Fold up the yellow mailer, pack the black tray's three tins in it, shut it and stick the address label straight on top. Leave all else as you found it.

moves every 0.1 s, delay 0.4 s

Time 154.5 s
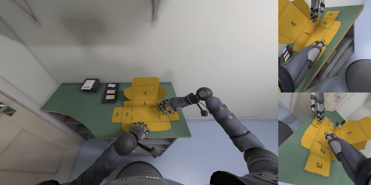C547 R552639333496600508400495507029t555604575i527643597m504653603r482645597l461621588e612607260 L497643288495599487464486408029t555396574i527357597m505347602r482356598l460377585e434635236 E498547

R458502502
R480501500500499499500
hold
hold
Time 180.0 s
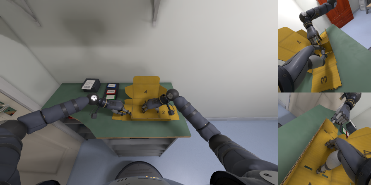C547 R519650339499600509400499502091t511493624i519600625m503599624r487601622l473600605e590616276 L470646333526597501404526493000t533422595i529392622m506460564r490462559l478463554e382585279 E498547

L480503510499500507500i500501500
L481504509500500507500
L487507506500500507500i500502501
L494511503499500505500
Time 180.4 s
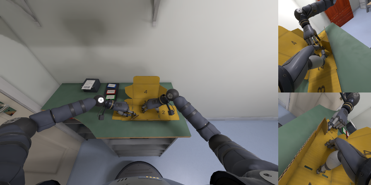C547 R519650339499600509400499502091t511493624i519600625m503599624r487601622l473600605e590616276 L476651333523597502403523493000t533422595i529387620m506460564r490462559l478463554e386588282 E498547

R502513497t504501500m501501501 L499512502499500503500
R502503497t504500500i502500500m501502501r500501500 L499511501i500503501
R502491497t504503500i502495500m501497501r500496500l500497502 Li499505502
R500477496497505498500t502508502i500495501m502495501 L500509500500500503500
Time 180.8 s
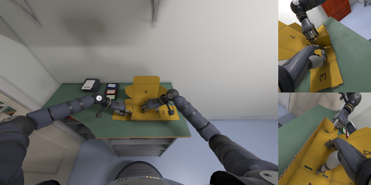C547 R519650339499600509400499502091t511493624i519600625m503599624r487601622l473600605e590616276 L468653336513599501401513492000t533422595i528389621m506460564r490462559l478463554e385585282 E498547

R498467494497512497500t501526502i499487502m501490500r500496500
R497475489495519495500t502542497i499479501m500487499e498501501 Li498506503
R496486487493525493500t500497499i500501500m500499500 Li498507503e503498505
R495493486493528493500t499479498i501510498m500506500 Li498508503
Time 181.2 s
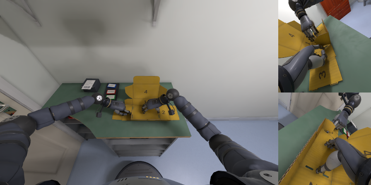C547 R520649338500600508400499502091t514494624i521600625m503601625r487601622l473600605e591616276 L468654336513599501401513492000t533422595i530385619m506460564r490462559l478463554e386586283 E498547

R495496486493528493500 Li497509504
R495497485493528493500
R496496486493528493500 Li497509504
R496496486493528493500i500501500 Li497511504
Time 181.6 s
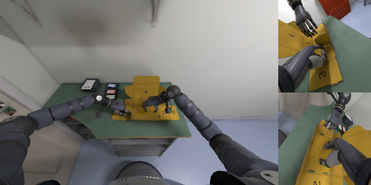C547 R519638333508600499404508528046t516524625i520583627m504588625r487597622l473597606e590616277 L468654336514599501401514492000t533422595i530386619m506460564r490462559l478463554e386586283 E498547

R496497486493528493500
R496502487493526493500e487502506 Li497512504
R496508489494523494500e497496508 Li497512504
R498519495496514496500e507494505 Li497512504
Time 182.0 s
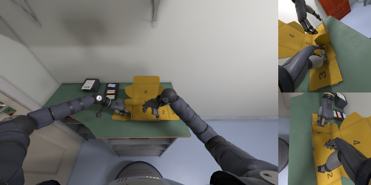C547 R517635326515598485425521563082t515499624i521595625m504595625r487596622l473597606e585618277 L468654336514599501401514492000t533422595i529386620m506460564r490462559l478463554e385585283 E498547

R500526502 L499510500i497513504
R501519510499501500500
R500508516 Li497513504
R500502519
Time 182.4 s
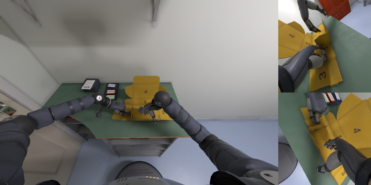C547 R516635320515594471453533582082t515498624i521596625m504595625r487596622l473597606e580619279 L468654336514599501401514492000t533422595i529388620m506460564r490462559l478463554e386585283 E498547

R499502519
R500501518 Li497513504
R500502517
R500506513
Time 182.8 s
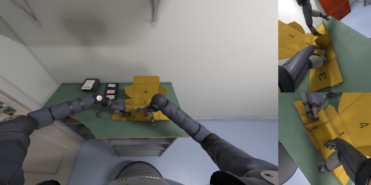C547 R515643322515593467462536585082t515498624i521596625m504595625r487596622l473597606e582618279 L468653336514599501401514492000t533422595i529389621m506460564r490462559l478463554e385585283 E498547

R500510508 Li498513505
R501513504
R501515503t499506501 Li498514505
R501515503t498509502 Li498513504
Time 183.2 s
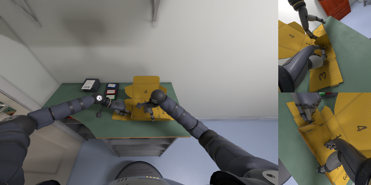C547 R515643329515593467461536585085t515496624i521596625m504595625r487596622l473597606e580617283 L468654336514599501401514492000t533422595i529389621m506460564r490462559l478463554e385585283 E498547

Rt498511502 Li499512504
Rt497513502 Li500512503
Rt497516503i500502500
Rt497517503m500501501 L497510502i501512503
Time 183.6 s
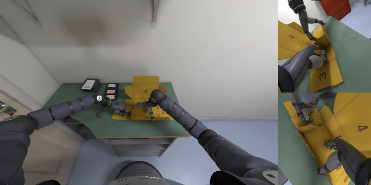C546 R515645332515594468461535585089t517491623i521595625m504595625r487596622l473597606e580617284 L468653337514599502401514492000t533422595i527390622m506460564r490462559l478463554e386586284 E498547

Rt497518503i500503500m500502501 L497504502499500502500
Rt497520503 L496498502499499500500
Rt496522503i500504500 L497492503500499498500
Rt496523503 L499488504500500497500i502508502
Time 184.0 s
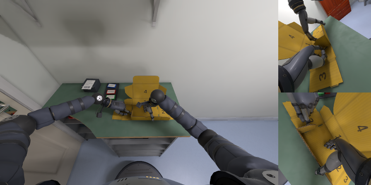C546 R515645332514594468461535585089t516490623i521594625m504595625r487596622l473597606e580617283 L468653337514599502401514492000t533422595i527390622m506460564r490462559l478463554e386586284 E498547

R504515500t496523503 L499489503i503507502
Rt497520501i500503499 Li502497499
Rt499511500 L501500502i500491497
Rt499508500i500504499m499501500 Li500490497
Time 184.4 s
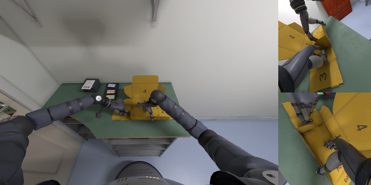C547 R514645332513594469461533586090t517491623i521595626m505597625r487596622l473597606e579617282 L468652336515599502402515490000t533422595i526396623m506460564r490462559l478463554e384585282 E498547

Rt499504500 Li499495499
Rt499503500 L502501503i499494498
Rt500501501m499501501 L503501504i499493498
Rt500500501 L503502507i499492498
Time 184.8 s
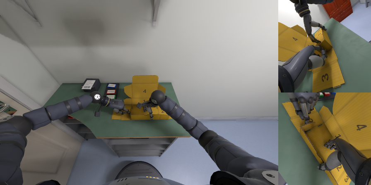C546 R514645332513595471460532586073t514507625i521595626m505596625r487596622l473597606e580617282 L467649336517599502402517491000t533422595i529400624m506460564r490462559l478463554e384584282 E498547

Rt500499500i500505499 L504504510500498500500i499491497
Rt501500500 L508504510i499490497
Rt501500500 L509504506500499499500i500490496
Rt500499500i500506499 L496503504500499497500i501493497
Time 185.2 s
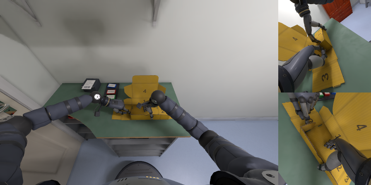C546 R514645332513595471460532586075t514505625i521595626m504596625r487596622l473597606e581617282 L468649337517599502402517491000t533422595i528397623m506460564r490462559l478463554e384584282 E498547

Rt500499500 L481502503500497495500
Rt500498500i499507499m498503501 L471501504500495494500i501502501e485499483
L468500507501494495500i500505502
Rt500499500i499508499 L467497518506491499500i500506502
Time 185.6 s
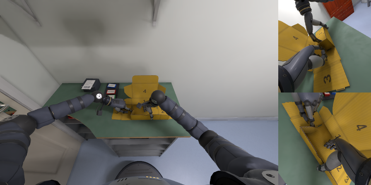C547 R514645332513595471460531586077t515502625i521594626m504595625r487596622l473597606e580617282 L470650339518598502402518490000t533422595i528388621m506460564r490462559l478463554e386586283 E498547

Rt500499499 L469495528510488502500
Ri500508498m498504501 L475495537510487503500
Ri500509498 L484496542509488502500
L499498541505491501500
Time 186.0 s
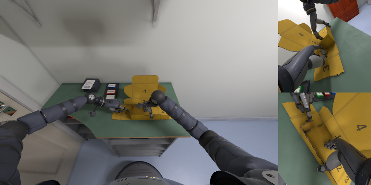C547 R514645332513595471460531586080t515499625i521594626m504595625r487596622l473597606e581617282 L459650340525597505405525484000t533422595i529387620m506460564r490462559l478463554e381586277 E498547

L511502533502493501500e515500520
Ri500509498 L520505515
Rt499500501 L523507496
Ri500510498 L517504481500499500500
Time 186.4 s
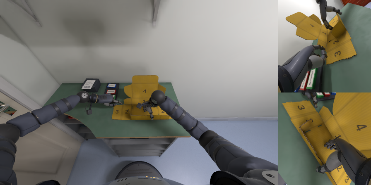C547 R514645332513595471460531586082t515498624i521594626m504595625r487596622l473597606e581618282 L448647355520595523408526470000t533422595i529390621m506460564r490462559l478463554e379585275 E498547

Rm499505501 L511499474
Rt500502500i500510498 L511497472500497500500
Rt500503500i500510498 L516497475499495501500i501500500
L520499480499494500500
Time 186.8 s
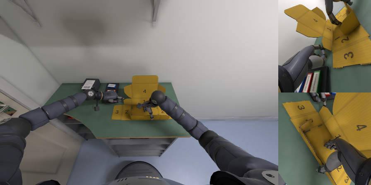C547 R514646332513595471460531586083t515497624i521594625m504595625r487596622l473597606e580618282 L455649361517595526410526465000t533422595i529390621m506460564r490462559l478463554e383585280 E498547

Ri500511497 L523502484499493499500e501511495
Rm498505501 L526505488499492500500i501499500e507529491
L528507494500491500500
Ri500510498 L529509503500490500500
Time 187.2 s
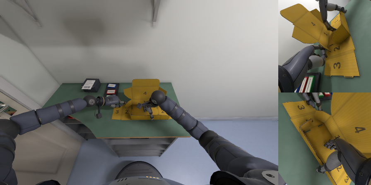C547 R514646332513595471460531586083t515497624i521595625m504596625r487596622l473597606e581618282 L459648351516595527411526462000t533422595i528391621m506460564r490462559l478463554e378580277 E498547

L529512511500490500500i501498500
Ri500508499m498505502 L521511512500493501500i501497499
hold
Li501497499
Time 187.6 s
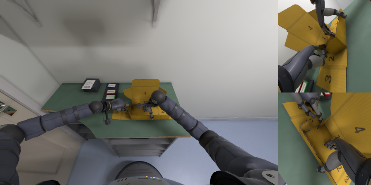C547 R514645332513595471460531586083t515498624i521597625m504596625r487596622l473597606e581618282 L471648343513595528417526451000t533422595i528392622m506460564r490462559l478463554e381589275 E498547

Ri500508498m498505501 Li500499500
L501502503i500499500
Li499500500
Ri500507498
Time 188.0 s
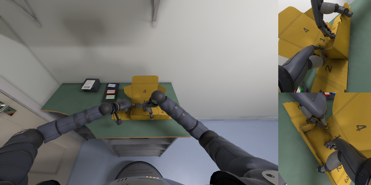C547 R514645332513595471460531586083t515498624i521597625m504596625r487596622l473597606e580617282 L479651346510595529422526443000t533422595i529390621m506460564r490462559l478463554e389599276 E498547

Rm498506501
hold
Ri500507499 Li499500499
hold
